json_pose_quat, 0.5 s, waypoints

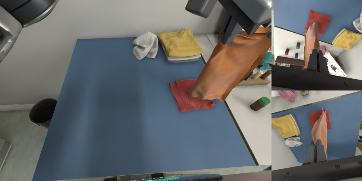R 347 -319 390, 25 14 -96, -97 1 -25, 3. L 343 -214 387, 24 -33 -91, 96 21 18, 3. Base. Head -5 55. Camera 112 -6 545, 57 -5 -82, -9 -100 0
{"right": {"position": [0.347, -0.319, 0.390], "rotation": [0.141, -0.701, 0.698, -0.041], "gripper": 0.003}, "left": {"position": [0.343, -0.214, 0.387], "rotation": [0.204, 0.625, 0.751, -0.051], "gripper": 0.003}, "base": [0.000, 0.000, 0.000], "head": [-0.088, 0.959]}

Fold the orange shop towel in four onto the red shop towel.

{"right": {"position": [0.347, -0.321, 0.388], "rotation": [0.139, -0.700, 0.699, -0.043], "gripper": 0.002}, "left": {"position": [0.340, -0.212, 0.386], "rotation": [0.184, 0.550, 0.813, -0.051]}}
